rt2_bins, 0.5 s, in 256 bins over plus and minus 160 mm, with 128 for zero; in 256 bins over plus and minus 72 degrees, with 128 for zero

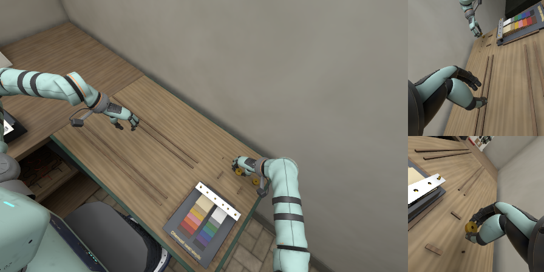R 569 -208 941, 1 -1 -100, 14 99 -1, 17, tips 12 23 104, 21 54 106, 5 52 105. L 402 198 1021, 0 0 -100, -71 71 0, 25, tips 13 -21 104, 20 -58 105, 5 -58 105. Base. Camera 242 -193 1599, 47 24 -85, 61 -79 11

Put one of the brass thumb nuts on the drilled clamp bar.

0 71 162 141 129 128 193 247 128 128 128 128 128 128 128 128 128 128 128 128 128 128 128 176 128 128 128 128 128 128 128 128 128 128 128 128
